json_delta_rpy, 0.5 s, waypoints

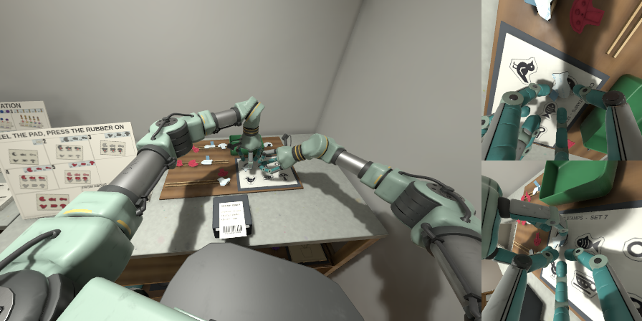R 614 75 61, 8 78 -62, -5 -62 -79, 11, tips 0 -14 146, 12 7 146, -12 7 147. L 627 137 52, 0 0 -100, 22 98 0, 43, tips 0 29 146, 25 -15 147, -26 -15 147. Base. Camera 108 24 538, 71 21 -67, 28 -96 0

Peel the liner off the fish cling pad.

{"right": {"position": {"x": 5.5, "y": 4.0, "z": -10.8}, "rotation": {"roll": 0.5, "pitch": -0.1, "yaw": -0.1}, "thumb": {"thumb_x": 0.0, "thumb_y": -0.1, "thumb_z": 0.0}, "index": {"index_x": 0.1, "index_y": 0.0, "index_z": 0.4}, "middle": {"middle_x": 0.0, "middle_y": 0.0, "middle_z": 0.4}}, "left": {"position": {"x": 0.5, "y": 0.0, "z": -0.8}, "thumb": {"thumb_x": 0.0, "thumb_y": 0.1, "thumb_z": 0.0}, "index": {"index_x": 0.5, "index_y": 0.2, "index_z": 0.0}, "middle": {"middle_x": -0.2, "middle_y": -0.3, "middle_z": 0.0}}, "base": {"forward": 0.0, "left": 0.1, "turn_left": 0.0}}
